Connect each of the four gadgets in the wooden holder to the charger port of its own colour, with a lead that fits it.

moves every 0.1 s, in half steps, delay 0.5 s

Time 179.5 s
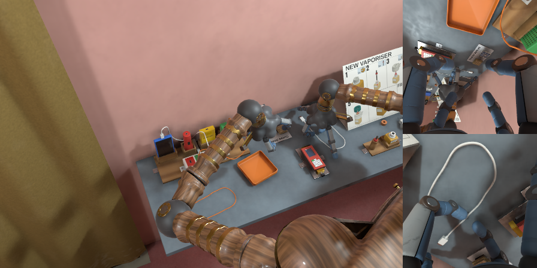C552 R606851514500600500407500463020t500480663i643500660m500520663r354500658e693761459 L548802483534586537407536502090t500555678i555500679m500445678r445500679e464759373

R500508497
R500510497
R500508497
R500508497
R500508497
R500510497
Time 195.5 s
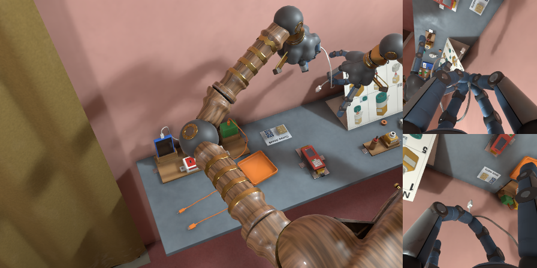C552 R608771512463587533407465488000t500493664i626500673m500508664r384500677e721748445 L575730506534587537406535503002t500510678i514501678m500489678r488501679e485714410

R488504496t500500496m500497494r491500496 L509482494
Rt500489498i513500491m500509497r483500491
Rt500483499i517500486m500516499r478500487
Rt500485501m500516502r482500488
Ri510500491r487500490
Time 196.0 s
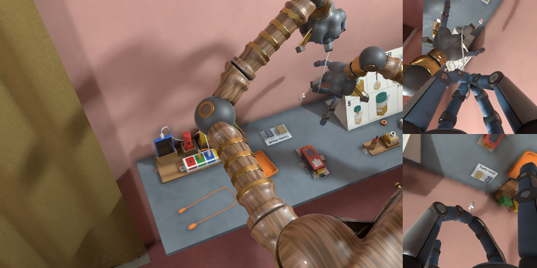C552 R595780511463587534407465489000t500493664i626500673m500508664r384500677e712755450 L589709504533587537406535503002t500510678i515501678m500489678r488501679e497697416

Ri507500494m500504501r493500494
Ri507500494r496500496
Ri503500497
Ri504500496r498500498
R503498492r495500496
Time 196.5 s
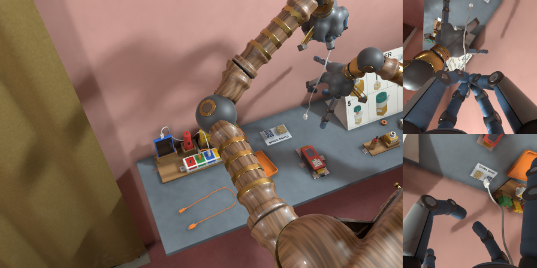C552 R595780511463587534407465489029t500476663i639500663m500524663r358500662e711755450 L589708504534587537406535503002t500510678i514501678m500489678r488501679e497697416

R515502481
R530510467r498500498
R548528453e542522444
R557552447
R552578453
